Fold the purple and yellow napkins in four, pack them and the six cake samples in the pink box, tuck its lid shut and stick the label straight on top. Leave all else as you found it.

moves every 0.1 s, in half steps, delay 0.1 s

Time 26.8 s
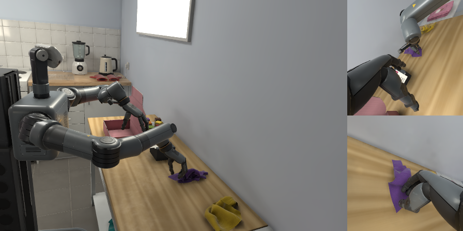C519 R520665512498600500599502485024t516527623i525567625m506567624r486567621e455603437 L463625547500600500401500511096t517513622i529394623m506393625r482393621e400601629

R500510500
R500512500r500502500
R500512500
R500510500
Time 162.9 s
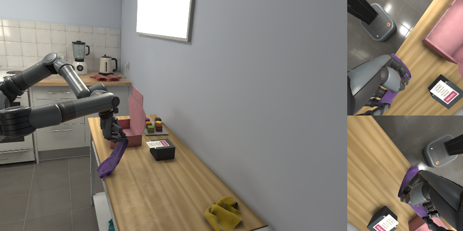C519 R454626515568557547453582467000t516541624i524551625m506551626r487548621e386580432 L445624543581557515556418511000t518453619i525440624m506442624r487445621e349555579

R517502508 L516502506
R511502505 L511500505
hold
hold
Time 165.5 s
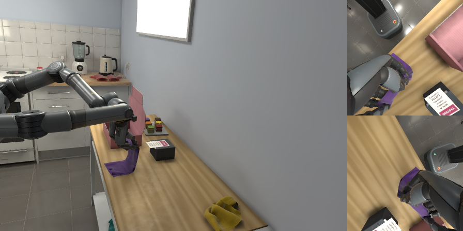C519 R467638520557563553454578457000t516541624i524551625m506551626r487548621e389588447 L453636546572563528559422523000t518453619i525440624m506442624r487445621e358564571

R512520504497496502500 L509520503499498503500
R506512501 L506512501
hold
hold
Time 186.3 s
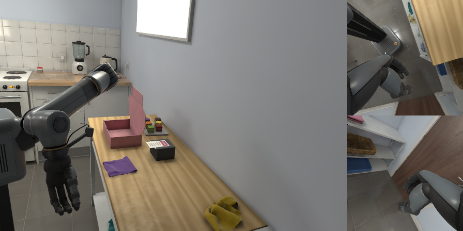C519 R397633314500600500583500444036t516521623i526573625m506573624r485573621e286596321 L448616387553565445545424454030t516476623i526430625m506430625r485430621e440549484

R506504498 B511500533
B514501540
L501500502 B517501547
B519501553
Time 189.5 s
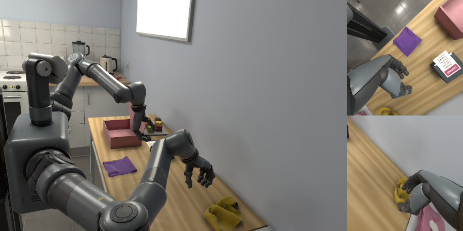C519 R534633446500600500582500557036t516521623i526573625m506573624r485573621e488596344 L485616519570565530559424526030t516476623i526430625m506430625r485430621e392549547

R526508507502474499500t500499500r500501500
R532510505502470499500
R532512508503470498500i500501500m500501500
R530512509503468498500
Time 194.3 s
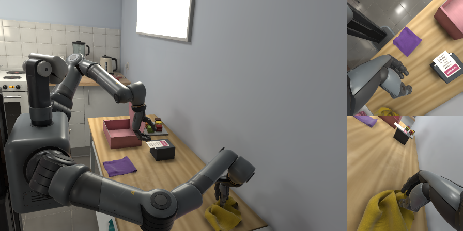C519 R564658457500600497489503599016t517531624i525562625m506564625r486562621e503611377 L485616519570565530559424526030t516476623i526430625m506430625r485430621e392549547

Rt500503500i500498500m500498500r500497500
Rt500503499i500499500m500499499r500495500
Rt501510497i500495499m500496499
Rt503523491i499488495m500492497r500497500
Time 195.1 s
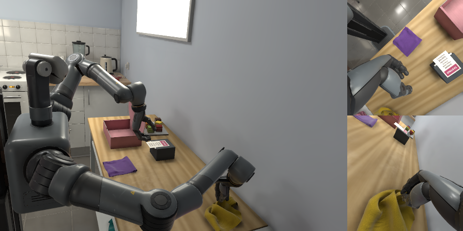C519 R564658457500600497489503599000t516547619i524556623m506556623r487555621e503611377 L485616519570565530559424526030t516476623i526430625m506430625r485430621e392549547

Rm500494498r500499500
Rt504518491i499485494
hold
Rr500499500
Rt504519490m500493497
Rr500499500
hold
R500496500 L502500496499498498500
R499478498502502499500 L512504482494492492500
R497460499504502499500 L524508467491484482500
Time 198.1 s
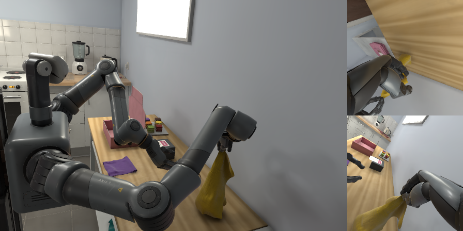C519 R557602459501596529505471595000t515548620i524555624m506555624r487551621e500596363 L514625478577525559465439571030t516476623i526430625m506430625r485430621e432552532

R491446504512504499500 L508508473490502478500
R491446504512506499500 L507508474489500476500
R489452505510506501500e494484492 L506508472489500476500e531530489
R487456506509504499500 L508506473489502476500
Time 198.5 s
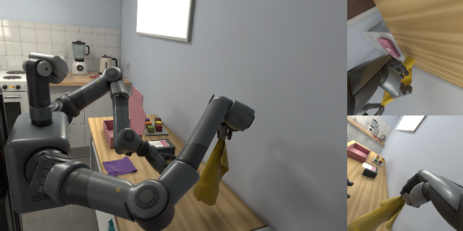C519 R555590460503593538508462592000t515548620i524555624m506555624r487551621e499594362 L517627472581515557456452575030t516476623i526430625m506430625r485430621e438560532

R487458506509504499500 L508508473490502478500
R489458505509504499500 L509508474490500478500
R487460506509504499500 L508508473487500477500
R488458508509504499500 L508508473487500477500
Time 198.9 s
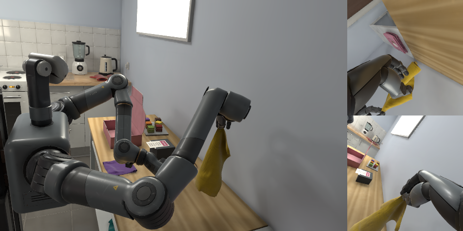C519 R552581461505590543511456589000t515548620i524554624m506555624r487551621e498591361 L519628466583505556449466579030t516476623i526430625m506430625r485430621e445568529

R488458508509504499500 L507508474490500478500
R487460506509504499500 L507510474490500478500
R487460506509504499500 L508510473489502476500e526534471
R487458506509504499500 L510508472489502476500
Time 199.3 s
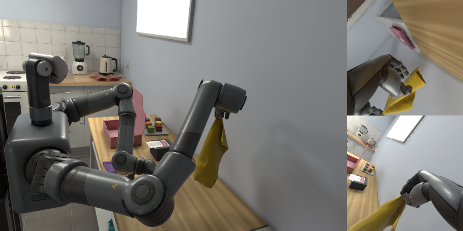C519 R550571463508587549513450586000t515548620i524554624m506555624r487551621e498590361 L520629461583496556444482581030t516476623i526430625m506430625r485430621e451577524

R487458506509506499500e498484497 L508508473490500478500
R488462508509504499500e495484496 L508508476491500479500
R493478504506502498500e500492500 L504506485494500487500
R498492501
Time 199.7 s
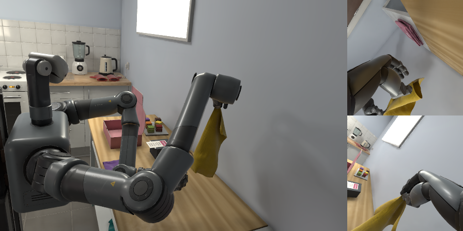C519 R547562465510583554516445582000t515548620i524554624m506555624r487551621e497587360 L523631455582486556443498582030t516476623i526430625m506430625r485430621e456584518

hold
hold
hold
hold
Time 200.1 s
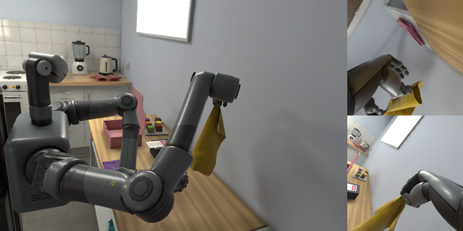C519 R547562465511583555516444581000t515548620i524554624m506555624r487551621e497587360 L523631454581485556443500582030t516476623i526430625m506430625r485430621e457585517

hold
hold
hold
hold
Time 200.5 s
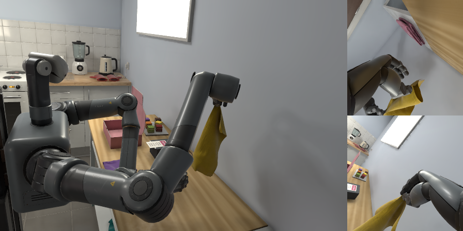C519 R547561465511583555516444581000t515548620i524554624m506555624r487551621e497587360 L523631454581485556443500582030t516476623i526430625m506430625r485430621e457585517

hold
hold
hold
hold
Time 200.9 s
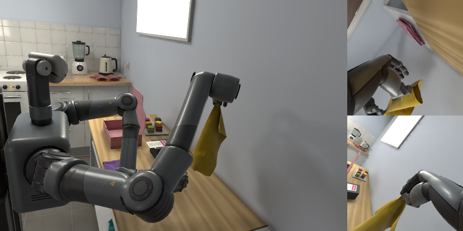C519 R547561465511583555516444581000t515548620i524554624m506555624r487551621e497587360 L523631454581485556443500582030t516476623i526430625m506430625r485430621e457585517

hold
hold
hold
hold
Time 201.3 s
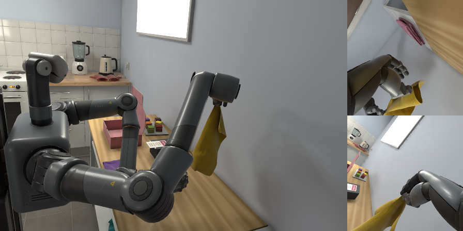C519 R547561465511583555516444581000t515548620i524554624m506555624r487551621e497587360 L523631454581485556443500582030t516476623i526430625m506430625r485430621e457585517

hold
hold
hold
R500500500499498498500
R498502501493490490500
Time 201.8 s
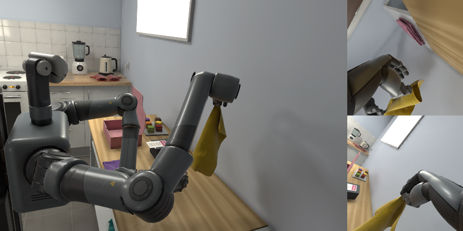C519 R547562465511583555516444581000t515548620i524554624m506555624r487551621e497587360 L523631454581485556443500582030t516476623i526430625m506430625r485430621e457585517

R495502503491484482500
R495504503488480479500
R495504503486478478500
R495502503487478477500
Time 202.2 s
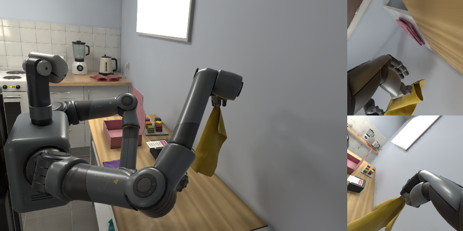C519 R547563465515585550498449586000t515548620i524554624m506555624r487551621e499587364 L523631454581485556443500582030t516476623i526430625m506430625r485430621e457585517

R495502503487478477500
R495504503487478477500
R495504503487478477500
R495504503486478478500m500491496
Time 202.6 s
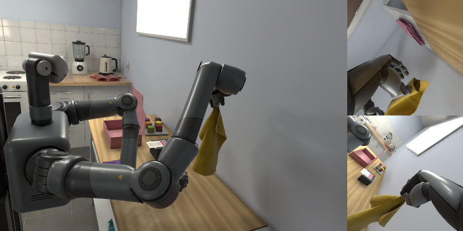C519 R546563466522587545475460588000t515548620i524554624m506555624r487551621e501585369 L523631454581485556443500582030t516476623i526430625m506430625r485430621e457585517

R497504502486478478500
R495504503488478479500
R495504503488478479500
R495504503487478477500
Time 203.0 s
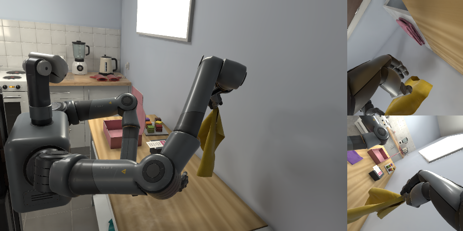C519 R546564466529587541455475586000t515548620i524554624m506556624r487551621e502583374 L523631454581485556443500582030t516476623i526430625m506430625r485430621e457585517

R495504503487478477500
R495504503487478477500
R495504503487478477500
R497504502486478478500
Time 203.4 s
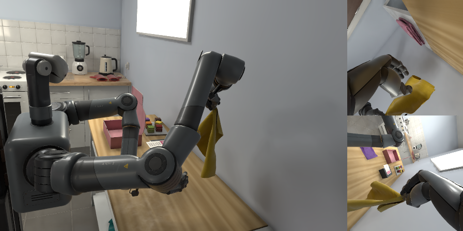C519 R545565467537585538438492578000t515548620i524554624m506556624r487551621e502581379 L523631454581485556443500582030t516476623i526430625m506430625r485430621e457585517

R495504503487478477500
R494504502488480479500
R494504502488480479500e497486509
R496504501487478477500
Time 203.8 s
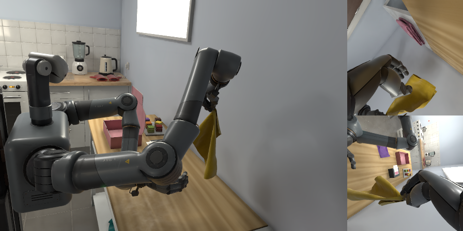C519 R544566467544582537426510567000t515549620i524554624m506556624r487551621e502579382 L523631454581485556443500582030t516476623i526430625m506430625r485430621e457585517

R497504502487478477500
R495504503487478477500 L500498500
R494506502487478477500
R496504501487478477500
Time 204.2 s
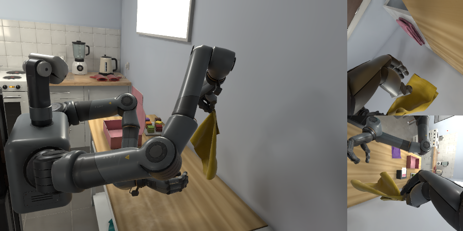C519 R544567468552577538419529551000t515549620i524554624m506556624r487551621e502577385 L523631454581485556443500582030t516476623i526430625m506430625r485430621e456585517

R496504501486478478500
R497506502486478478500
R497506502487478477500
R496504501488478479500
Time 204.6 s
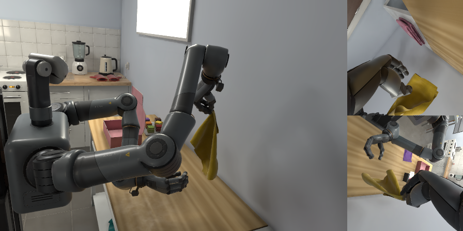C519 R543568468558572539419548533000t515549620i524554624m506556624r487551621e502575386 L523631454581485556443500582030t516476623i526430625m506430625r485430621e456585517

R496504501488478479500
R496506501487478477500
R497506502487480477500e498494494
R497504502487480477500e495486489
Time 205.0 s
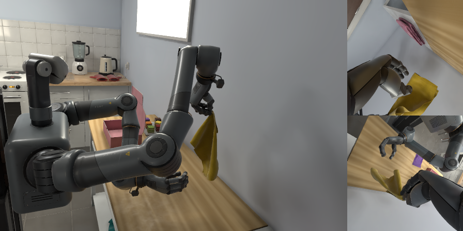C519 R543569468562565543424563514000t515549620i524554624m506556624r487551621e502575387 L523631454581485556443500582030t516476623i526430625m506430625r485430621e456585517

R496504501487478477500e493482486
R496504501487478477500
R496504501488478479500
R497506502488478479500
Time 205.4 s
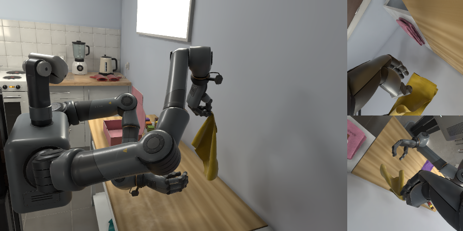C519 R542570469565559548435576496000t515549620i524554624m506556624r487551621e501572384 L523631454581485556443500582030t516476623i526430625m506430625r485430621e457585517

R498506501487478477500
R497504499487478477500
R497504499487478477500
R497506499487478477500
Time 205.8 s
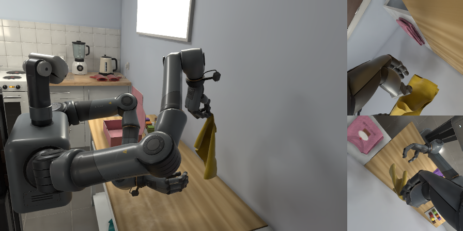C519 R541571469566553554451584478000t515549619i524554624m506556624r487551621e501573383 L523631454581485556443500582030t516476623i526430625m506430625r485430621e457585517

R497506499488480479500t506519490
R498504501492488488500
hold
hold
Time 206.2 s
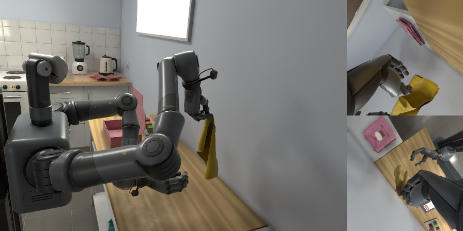C519 R541572470565549558464587467000t515549619i524554624m506556624r487551621e501574381 L523631454581485556443500582030t516476623i526430625m506430625r485430621e457585517

hold
hold
hold
hold
hold
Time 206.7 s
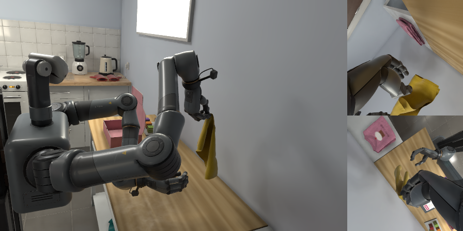C519 R541572470565549558464587467000t515549619i524554624m506556624r487551621e501574381 L523631454581485556443500582030t516476623i526430625m506430625r485430621e457585517

hold
hold
hold
hold
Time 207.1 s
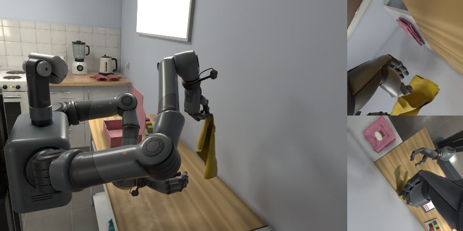C519 R541572470565549558464587467000t515549619i524554624m506556624r487551621e501574381 L523631454581485556443500582030t516476623i526430625m506430625r485430621e457585517

hold
hold
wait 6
R499486498501500497500 L506498506513496498500
R499472498502500496500e494482499 L511496512527492497500t500501500m500499500r500499500
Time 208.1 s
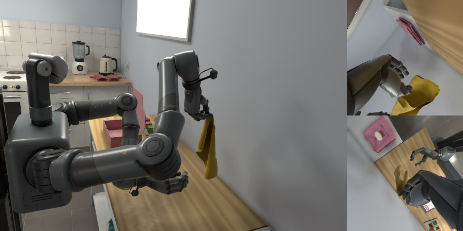C519 R541572470565549558464587467000t515549619i524554624m506556624r487551621e501574381 L523631454581485556443500582030t516476623i526430625m506430625r485430621e457585517

R497468499e489472498 L512494514531490496500
R497468499503500498500e488470496 L512494514531490496500
R497468499e490476499 L513496516529490497500
R497468499501500497500 L514494517529492497500i500499500
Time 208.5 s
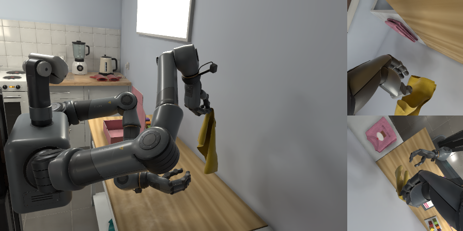C519 R541566469566547559465588469000t515549619i524554624m506556624r487551621e499569381 L525630457577471557438484576031t516477623i526430625m506430625r485429621e457582513

R498470501502500496500 L513496516531492496500
R498470501 L513496516531490496500
R497470499 L513494516529490497500
R497468499502500496500 L513494516529490497500t501501500m500499500r500499500e502486482
